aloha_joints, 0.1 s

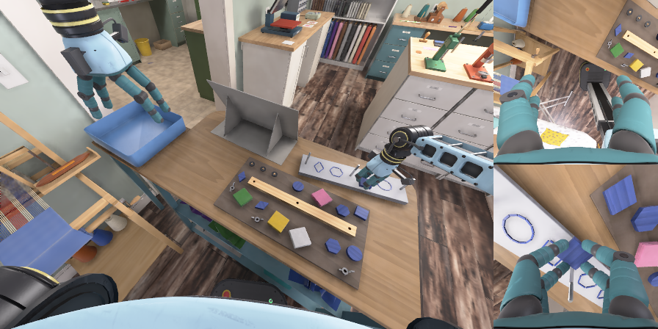R joints 85 58 -104 74 -87 71 75, 524 -402 68, 0 1 -100, -50 87 1, 17, tips 20 -17 129, 19 16 130, -19 15 129, -19 -17 130. L joints 152 56 -126 102 124 -101 129, 414 283 403, 0 0 -100, 0 -100 0, 112, tips 19 66 131, 19 -66 131, -19 -66 131, -19 66 131. Torso joints 738. Base. Camera 128 7 612, 62 7 -78, 11 -99 0
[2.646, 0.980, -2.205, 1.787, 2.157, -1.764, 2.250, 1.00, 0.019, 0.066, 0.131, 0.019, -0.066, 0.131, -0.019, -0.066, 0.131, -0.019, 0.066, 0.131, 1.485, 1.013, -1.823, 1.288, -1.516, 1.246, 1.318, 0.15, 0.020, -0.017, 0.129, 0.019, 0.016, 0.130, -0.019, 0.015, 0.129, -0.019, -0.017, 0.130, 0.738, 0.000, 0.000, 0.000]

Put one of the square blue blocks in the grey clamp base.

[2.647, 0.981, -2.205, 1.788, 2.157, -1.765, 2.251, 1.00, 0.019, 0.066, 0.131, 0.019, -0.066, 0.131, -0.019, -0.066, 0.131, -0.019, 0.066, 0.131, 1.442, 0.869, -1.796, 0.963, -1.454, 1.258, 1.153, 0.01, 0.019, -0.003, 0.124, 0.019, -0.008, 0.118, -0.019, -0.007, 0.119, -0.019, 0.008, 0.118, 0.738, 0.000, 0.000, 0.000]
